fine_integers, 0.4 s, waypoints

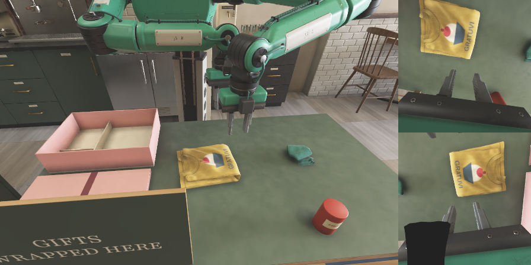R 405 256 221, 13 3 -99, 37 -93 2, 36. L 535 313 219, -1 0 -100, -36 93 0, 35. Base. Camera 985 304 541, -77 -18 -61, -21 98 -2
40520,25591,22079,-30698,-5863,-2126,3574,53514,31291,21859,5653,-30808,14,3533,0,0,0

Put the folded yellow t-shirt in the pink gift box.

40426,25619,12139,-30701,-5865,-2131,3574,53462,31394,11881,5650,-30812,20,3533,3,-8,1
